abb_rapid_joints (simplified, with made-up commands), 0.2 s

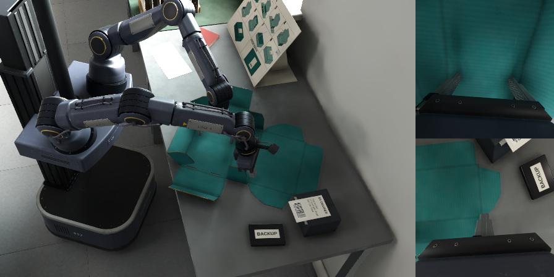R joints -9 62 1 42 -25 65 16, 713 -142 827, 26 -1 -97, -2 -100 0, 0. L joints -12 57 16 75 -37 62 -48, 545 24 765, 0 0 -100, -100 1 0, 110. Torso joints 390. Base. Camera 747 -1005 2037, -14 62 -78, 96 27 4
T_ROB_R: MoveAbsJ [-8.6,62.4,0.7,42.4,-24.9,64.8,16.1], v10, fine, tool0;
T_ROB_R: g_MoveTo 0.0;
T_ROB_L: MoveAbsJ [-11.5,57.1,15.9,74.8,-36.5,62.5,-48.5], v10, fine, tool0;
T_ROB_L: g_MoveTo 109.7;
Set_torso [389.6];
Set_base [0.0,0.0,0.0];

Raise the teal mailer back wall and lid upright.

T_ROB_R: MoveAbsJ [-8.3,63.7,0.4,42.8,-25.1,62.8,16.4], v100, fine, tool0;
T_ROB_R: g_MoveTo 1.2;
T_ROB_L: MoveAbsJ [-11.3,58.1,15.4,75.1,-37.0,61.2,-48.3], v30, fine, tool0;
T_ROB_L: g_MoveTo 109.8;
Set_base [-0.2,-0.1,0.0];
